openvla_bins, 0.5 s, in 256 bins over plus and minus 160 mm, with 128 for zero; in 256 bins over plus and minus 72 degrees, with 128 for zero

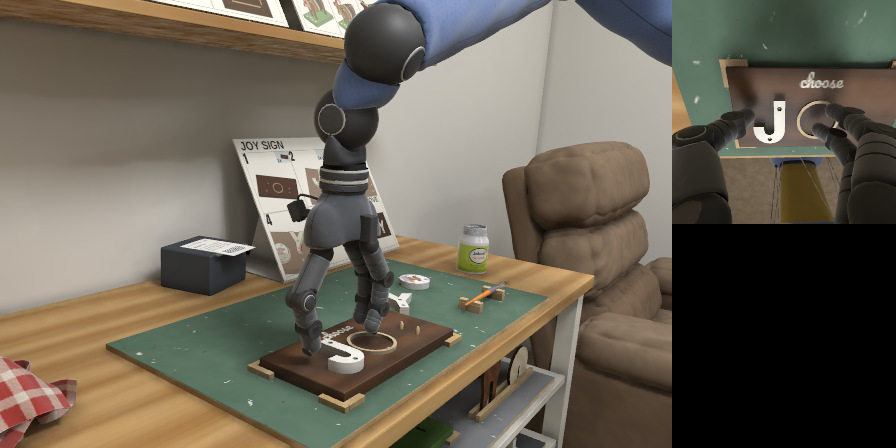R 3 131 753, -3 97 23, 66 -15 74, 85, tips 0 -50 177, 15 64 178, -15 51 178. Base. Camera 345, 5 -98 -20

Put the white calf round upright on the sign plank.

156 103 191 124 200 144 142 128 120 128 128 126 128 128 133 128 128 128 128
